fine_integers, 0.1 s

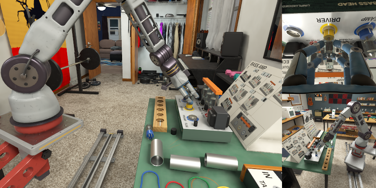R 727 -485 112, 23 -59 -77, 93 37 0, 20, tips 18 -18 145, 18 19 145, -18 5 141, -18 -5 141. Camera -29 -609 391, 83 44 -34, 47 -88 1
72651,-48477,11249,14191,20871,-5144,2043,1800,-1785,14543,1842,1857,14537,-1842,495,14118,-1842,-467,14113

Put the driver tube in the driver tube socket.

72758,-48567,10549,14164,20906,-5177,584,1773,1246,12993,2042,-2380,12014,-1842,-2166,12396,-1842,2184,12391
